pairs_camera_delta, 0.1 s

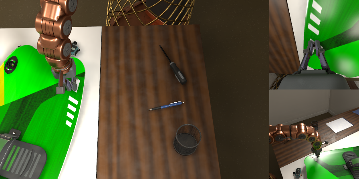R -228 -12 1144, 6 53 85, -100 9 1, 8. Camera 1082, -1 -46 -89

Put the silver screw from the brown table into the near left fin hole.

position x=+0 y=+1 z=+2 rotation rx=+0.0 ry=+0.0 rz=+0.1 grip=-8
